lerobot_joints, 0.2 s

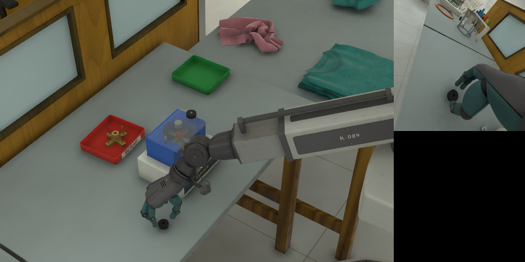R joints -29 72 97 24 -40 -40, 580 367 36, 0 0 -100, 58 82 0, 37, tips 15 21 121, 24 73 123, 6 74 122, -8 31 78, -18 32 70. Torso joints 697. Base. Camera -128 1194 1337, 43 -60 -67, -82 -57 -2
{"j1.pos": -29.2, "j2.pos": 71.7, "j3.pos": 96.6, "j4.pos": 23.8, "j5.pos": -39.9, "j6.pos": -39.8, "grip.pos": 40, "thumb_x.pos": 14.5, "thumb_y.pos": 21.1, "thumb_z.pos": 121.3, "index_x.pos": 24.2, "index_y.pos": 73.0, "index_z.pos": 122.8, "middle_x.pos": 6.1, "middle_y.pos": 74.2, "middle_z.pos": 122.4, "ring_x.pos": -8.3, "ring_y.pos": 31.5, "ring_z.pos": 78.4, "little_x.pos": -17.7, "little_y.pos": 31.9, "little_z.pos": 70.4, "t1.pos": 696.7, "forward.pos": 0.0, "left.pos": 0.0, "turn_left.pos": 0.0}

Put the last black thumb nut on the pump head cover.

{"j1.pos": -29.2, "j2.pos": 70.7, "j3.pos": 101.6, "j4.pos": 24.3, "j5.pos": -39.3, "j6.pos": -40.3, "grip.pos": 41, "thumb_x.pos": 14.5, "thumb_y.pos": 20.6, "thumb_z.pos": 121.3, "index_x.pos": 24.8, "index_y.pos": 72.9, "index_z.pos": 122.8, "middle_x.pos": 6.4, "middle_y.pos": 74.5, "middle_z.pos": 122.4, "ring_x.pos": -8.3, "ring_y.pos": 31.2, "ring_z.pos": 77.4, "little_x.pos": -17.5, "little_y.pos": 32.2, "little_z.pos": 71.1, "t1.pos": 696.7, "forward.pos": 0.0, "left.pos": 0.0, "turn_left.pos": 0.0}
